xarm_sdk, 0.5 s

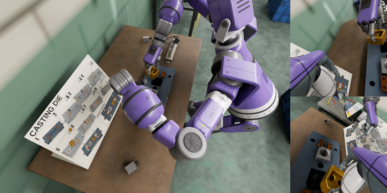R 415 68 109, 1 -1 -100, 32 95 0, 33, tips 16 14 125, 15 78 125, 7 45 63, -10 43 56. L 492 281 153, 0 0 -100, -64 77 0, 21, tips 15 -22 124, 15 -72 125, 6 -44 74, -10 -40 66. Base. Camera 240 689 792, 19 -53 -82, -95 -32 -2
right.set_servo_cartesian([415.0, 67.8, 109.2, -179.8, 0.5, 161.4])
right.set_gripper_position(289)
right.move_thumb(16.4, 13.7, 124.6)
right.move_index(14.7, 77.6, 125.1)
right.move_middle(6.7, 45.2, 62.5)
right.move_ring(-10.0, 42.8, 55.6)
left.set_servo_cartesian([492.1, 281.1, 153.5, 180.0, 0.2, -140.1])
left.set_gripper_position(184)
left.move_thumb(14.9, -22.0, 124.0)
left.move_index(15.0, -71.7, 125.1)
left.move_middle(6.4, -43.7, 74.5)
left.move_ring(-9.8, -40.0, 66.3)
base.move(0.0, 0.0, 0.0)

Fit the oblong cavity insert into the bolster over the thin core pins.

right.set_servo_cartesian([382.6, 84.3, 106.5, -180.1, 0.1, 179.9])
right.set_gripper_position(155)
right.move_thumb(19.3, 57.1, 110.4)
right.move_index(21.2, 33.4, 108.3)
right.move_middle(6.7, 44.8, 62.9)
right.move_ring(-10.0, 42.8, 55.5)
left.set_servo_cartesian([491.9, 281.2, 153.2, 179.9, 0.2, -140.1])
left.set_gripper_position(186)
left.move_thumb(14.7, -21.7, 124.0)
left.move_index(14.8, -72.0, 125.1)
left.move_middle(5.5, -43.8, 74.1)
left.move_ring(-9.8, -39.9, 66.3)
base.move(0.1, 0.0, 0.0)
